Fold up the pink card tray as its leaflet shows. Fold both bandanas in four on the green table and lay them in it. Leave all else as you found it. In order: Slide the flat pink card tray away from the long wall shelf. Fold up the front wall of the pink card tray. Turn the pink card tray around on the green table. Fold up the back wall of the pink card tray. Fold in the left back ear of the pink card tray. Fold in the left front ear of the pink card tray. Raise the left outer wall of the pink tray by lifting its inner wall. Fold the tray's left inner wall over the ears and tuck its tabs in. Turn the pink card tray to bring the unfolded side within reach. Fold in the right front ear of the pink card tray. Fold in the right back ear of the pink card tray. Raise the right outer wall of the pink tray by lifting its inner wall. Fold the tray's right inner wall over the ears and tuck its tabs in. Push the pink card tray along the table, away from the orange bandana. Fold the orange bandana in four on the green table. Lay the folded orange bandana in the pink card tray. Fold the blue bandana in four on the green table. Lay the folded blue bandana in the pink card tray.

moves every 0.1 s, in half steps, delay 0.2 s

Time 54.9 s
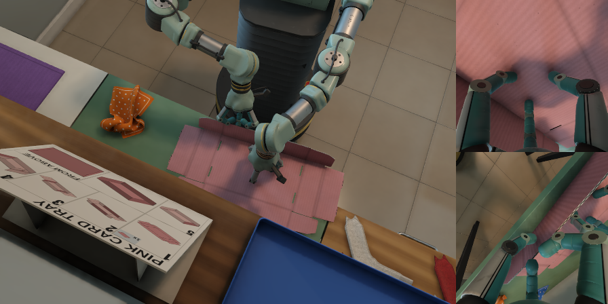C567 R511788396498592461480461410010t500501647i517510608m484510608e454720455 L529794361499600500452499412062t500539647i532482646m468475647e575729414

Li512493502m494509501
L504524500t500505500i517490501m490505501
L506514501t500513500i526484500m481499501
L505506498496498500500t500518500i533480498m475494500
L501502494492494503500i532481496m473491499
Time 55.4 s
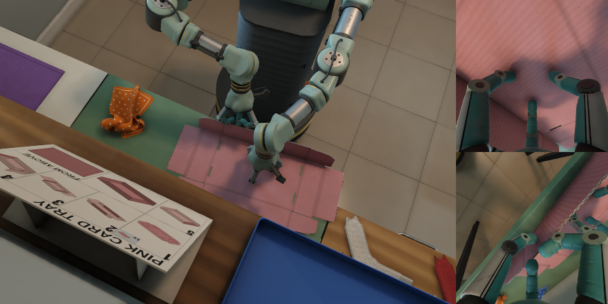C567 R511788396498592461480461410010t500501647i517510608m484510608e454720455 L529794361499600499452499412066t500541647i535480646m464481646e575729414

L494500490488492505500i523487495m476491498
L488498487483490507500i495503500m481493498
R501496503 L487496487481488506500i485509503m491494498
L487494485481488506500i483510503m498496499
L488492483481488506500m504498500
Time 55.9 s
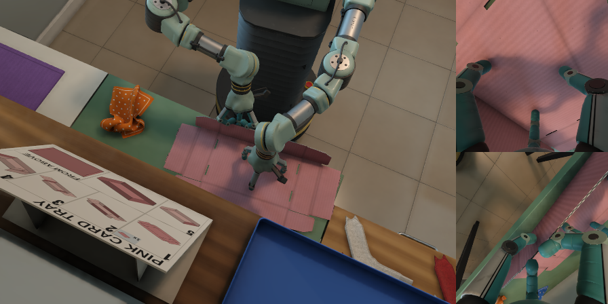C567 R511788396498592461480461410010t500501647i517510608m484510608e454720455 L527794357496600491458490410117t500558647i560465645m434470645e580729412

L488494483480488508500i492505501m512501502
L489494481482488509500i494504501m513504502
L488496483483488507500i497502500m515504502
L492502485486490506500i500501500m513505501
L495512493i501499500m511503501
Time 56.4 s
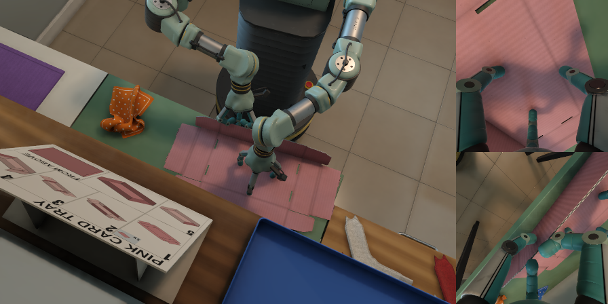C567 R511788396498592461480461410010t500501647i517510608m484510608e454719455 L524793353493597478467477409104t500558647i549471647m443469646e582729411

L500520496m508504501
L503522499i501500500
hold
Lm504503501
Li500499501
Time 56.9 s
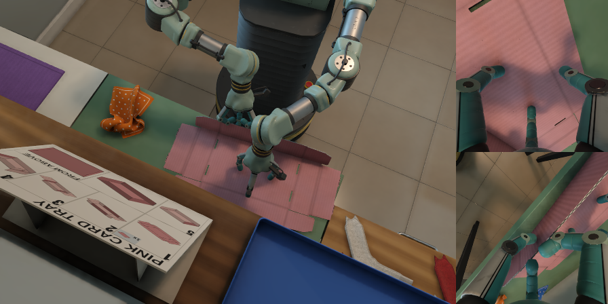C567 R511787396498592461480461410010t500501647i517510608m484510608e454720455 L523792351491596474470472409099t500558647i551472646m451471646e582730412

hold
Li500498502m503502502
L505522498
L505524498m502502502
hold
Li499497501
Lm501501501
hold
L504526497
Li500496501m501501501
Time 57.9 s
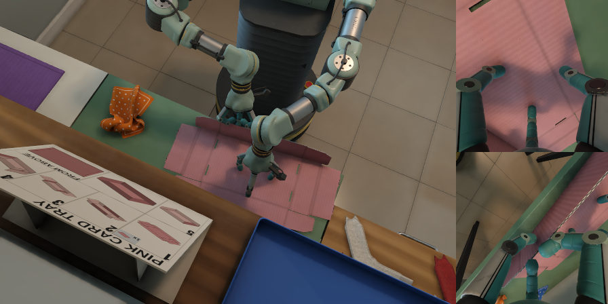C567 R511788396498592461480461410010t500501647i517510608m484510608e454720455 L523792351491596474470473409098t500558647i550472647m451472647e582730412

Lm500501501
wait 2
R502490505503502499500
R503484508504502500500 Li500496501m499501501
R500480500
R496484485
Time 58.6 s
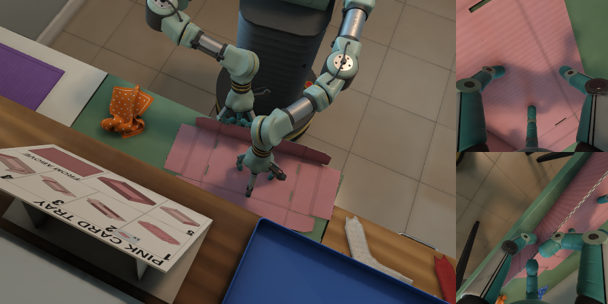C567 R511787396498592461480462410010t500501647i517510608m484510608e454720455 L523792351491596475470473409099t500558647i550472647m451471646e581730412

R493488474e504504497
R490494470 Lm499501501
R490498470 Li501495501m498501501
R490500470
R490504470t500501499 Lm498500501
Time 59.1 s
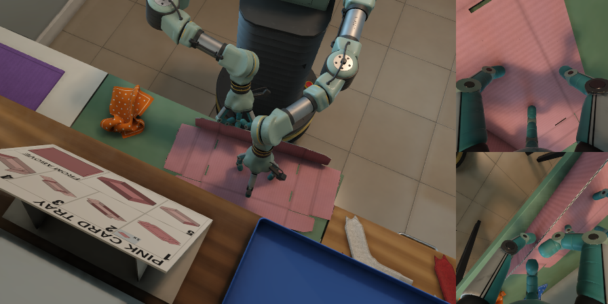C567 R510784394498593463480463409010t500499647i517510608m484510608e455718455 L523792351491596474470473409099t500558647i550472647m451471646e581730412

R490506470
R491510473 Lm498500501
R493512474t500502499 Lm497500501
R492516476
R493516479t500503499
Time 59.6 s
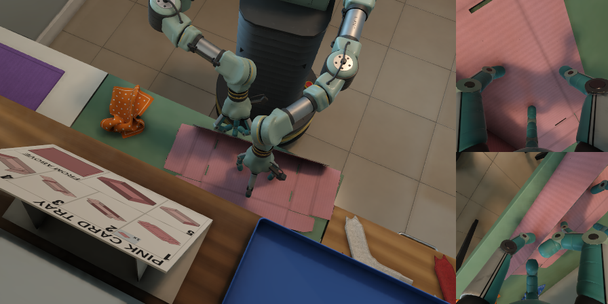C567 R508785388498593463480463409011t500499647i517510608m484510608e456719454 L523792351492596474470473409099t500558647i550471647m451471646e581730412

R494516481
R495516484 Li502495500
R496516485t500503498
R497518487 Lm497498501
Li502493500m496496501
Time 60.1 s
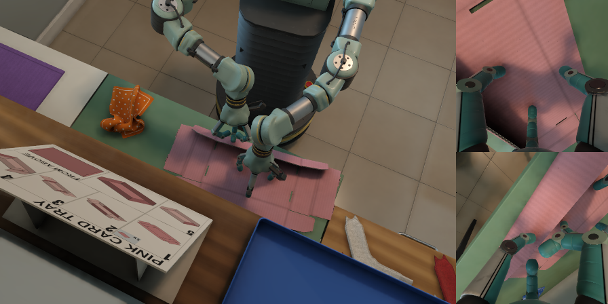C567 R507787384498593463479463409010t500500647i517510608m484510608e458721453 L523792351492596474470473409098t500558647i549472647m450473647e581730412

R498512490
L504528502i502492501m496494501
Li502491501m495493501
R499510493t500500501 Lm495492500
Li503490500m495491500
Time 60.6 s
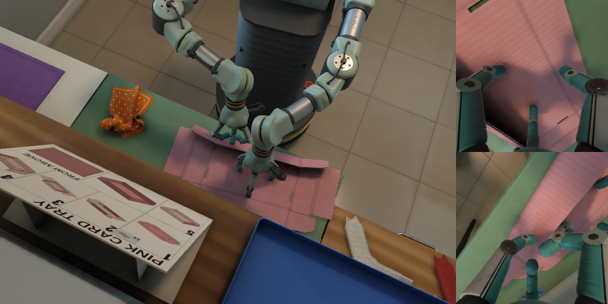C567 R507788383498593463479463409011t500502645i517510608m484510608e458722453 L523792351491596473470472409097t500558647i550473647m450475647e581731412

Rt500500502 Lm495490500
R499508493t500499502 Lm495489500
R501500498501498498500t500498503 Li503489500
R502492505 Lm495488500
R504490513t500498502 Li504489500m495488499
R508492524t500498501 Lm495488499
R510494530 L504528506m494488499
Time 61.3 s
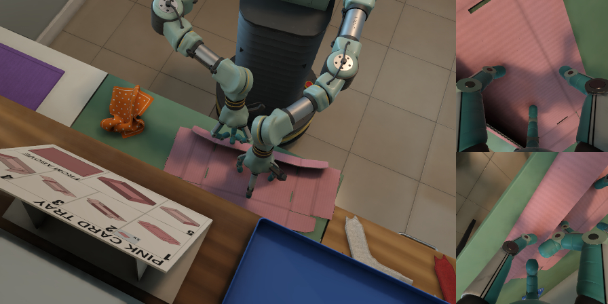C567 R507788383499593463480463409011t500502647i517510608m484510608e458722453 L523792350491596473470472409098t500558647i549472647m450474647e581730412

R510496534t500497501
R508498533 L504526506m495488500
R508498533500500500500 Li505490500
R509498531 Lm494487499
R509496531
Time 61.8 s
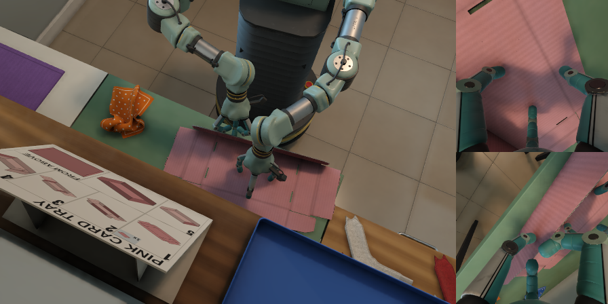C567 R508786389499593463480463409010t500499648i517510608m484510608e455720455 L523792350492596473470472409099t500558647i549471647m450473646e581730412

R509496531t500501499 Lm494487499
R509496531 Li506491499
Rt500501499
hold
hold
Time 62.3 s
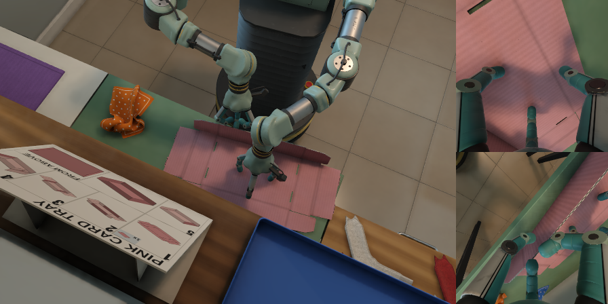C567 R510786396499593463480463409010t500499647i517510608m484510608e453719456 L523792350492596473470472409100t500558647i549470647m450470646e581730412

R502498501 L503526508498500499500m495491500
Li506491500m495492500
Lm496493501
Lm496494501
L504528504i504493500m497496501
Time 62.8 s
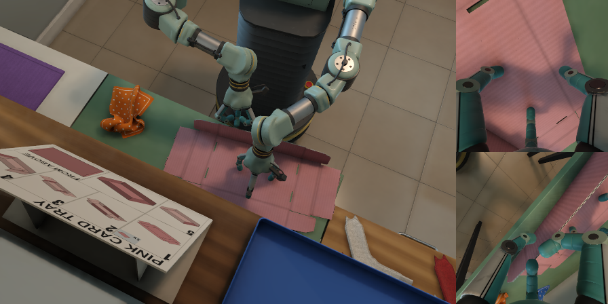C567 R510786398499593463480463409010t500500647i517510608m484510608e453718457 L523792351491596473470472409103t500558647i551470646m449467646e582730412

R498490504 L506520505t500510500i513488499m488492500
R493474514 L506506510t500517500i522483496m478487497
R489458521 L508498515502500496500t500520501i526481495m474484496
R487450527 L507500521509500496500t500514500i525483492m474484492
R484450532 L507500526515500492500i507499499
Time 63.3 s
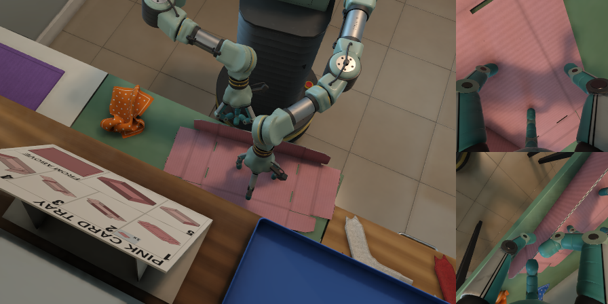C567 R509783399499593463480463409010t500500647i517510608m484510608e452717457 L523792351491596474470472409129t500570647i564459646m439463647e583730411

R477460538e470484528 L507496526518502491500t500505499i495507504m501503501
R470468541 L507496526520502492500t500503499i491510506m508507505
R466474541 L508498524520502492500i493506504m509508506
R466476541 L509500522520500492500m506505503
R469476540 L511500523520500492500
